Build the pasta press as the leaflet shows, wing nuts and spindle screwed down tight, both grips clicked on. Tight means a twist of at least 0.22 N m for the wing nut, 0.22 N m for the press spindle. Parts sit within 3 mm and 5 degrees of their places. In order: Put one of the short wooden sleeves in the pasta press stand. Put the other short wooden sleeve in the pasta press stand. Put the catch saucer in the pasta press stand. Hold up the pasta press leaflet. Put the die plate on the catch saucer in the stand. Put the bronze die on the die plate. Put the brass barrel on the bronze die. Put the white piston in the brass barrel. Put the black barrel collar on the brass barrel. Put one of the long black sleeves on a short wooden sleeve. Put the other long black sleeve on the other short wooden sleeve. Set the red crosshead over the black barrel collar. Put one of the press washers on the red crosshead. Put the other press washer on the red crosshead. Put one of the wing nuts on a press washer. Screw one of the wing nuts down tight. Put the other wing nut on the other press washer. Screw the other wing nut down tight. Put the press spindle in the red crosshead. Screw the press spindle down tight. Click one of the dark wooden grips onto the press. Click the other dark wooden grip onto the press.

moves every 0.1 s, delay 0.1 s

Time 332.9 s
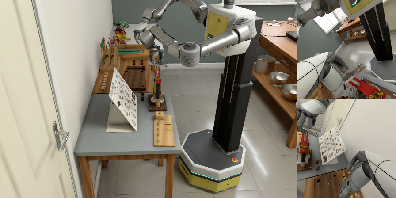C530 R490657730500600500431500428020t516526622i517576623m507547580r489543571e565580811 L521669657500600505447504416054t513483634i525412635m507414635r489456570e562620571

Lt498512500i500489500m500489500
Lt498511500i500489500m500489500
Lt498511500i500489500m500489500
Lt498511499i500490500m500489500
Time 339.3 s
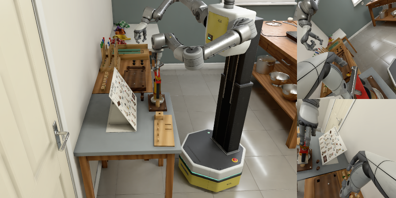C530 R491656730500600500431500428020t516526622i517576623m507547580r489543571e565580811 L520675666498600499508500400104t508513632i525392636m507387635r489457571e566623566

L482500524t500498501
L493500531t501496501
L507500532t501495502
L522499526t501493502
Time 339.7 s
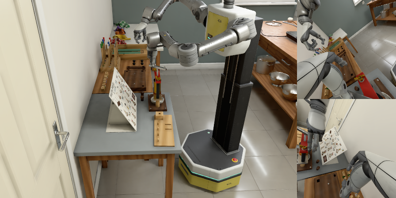C530 R490657730500600500431500428020t516526622i517576623m507547580r489543571e565580811 L514675676498600499508499400104t508515631i525392636m507387635r489457571e561622575

L531499516t501493502
L535500503
L534500491
L528501480
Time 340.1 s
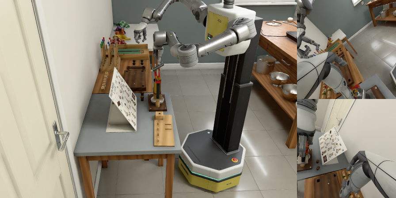C530 R491657730500600500431500428020t516526622i517576623m507547580r489543571e565580811 L526675682497600499508499400102t509507633i525392636m507387635r489457571e561624577

L519500473t500502500
L508500470t499505499
L500500471t499508497
L494500476t499510496
